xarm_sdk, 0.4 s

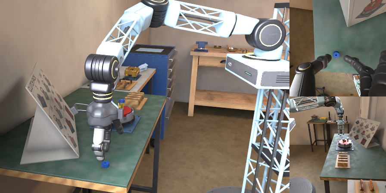R 734 373 907, 0 -3 -100, -20 -98 3, 37, tips 0 -32 175, 30 124 157, 0 29 178, -30 125 157. Base. Camera 664 1191 1353, -7 -95 -30, -100 6 3
arm.set_servo_cartesian([734.2, 372.5, 906.9, 178.5, -0.4, -11.4])
arm.set_gripper_position(208)
arm.move_thumb(0.0, -31.6, 175.3)
arm.move_index(30.3, 124.4, 157.2)
arm.move_middle(0.0, 28.9, 177.9)
arm.move_ring(-30.3, 124.7, 157.0)
base.move(0.0, 0.0, 0.0)

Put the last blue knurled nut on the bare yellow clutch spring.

arm.set_servo_cartesian([731.3, 374.3, 900.9, 178.5, -0.5, -11.5])
arm.set_gripper_position(207)
arm.move_thumb(0.0, -31.5, 175.4)
arm.move_index(30.3, 124.6, 157.1)
arm.move_ring(-30.3, 124.1, 157.9)
